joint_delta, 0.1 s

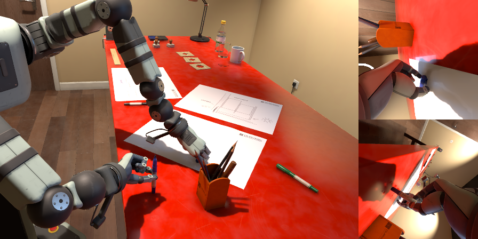R joints 100 -9 1 59 -71 -5 -122, 561 110 70, 58 70 -41, -77 64 1, 2, tips 13 29 104, 13 49 105, 6 37 55, -9 35 49. L joints 120 5 -4 97 5 27 -43, 611 308 11, 26 54 -80, -90 43 0, 15, tips 12 -20 104, 13 -58 105, 6 -37 63, -8 -34 56. Torso joints 785. Camera 845 -316 525, -40 77 -50, 87 50 7

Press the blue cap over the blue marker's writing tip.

R500500500500500500500498t501506498i501494498m500500499r500500499 L498500500499500501500495t500496500i500505500m500500500r500499499
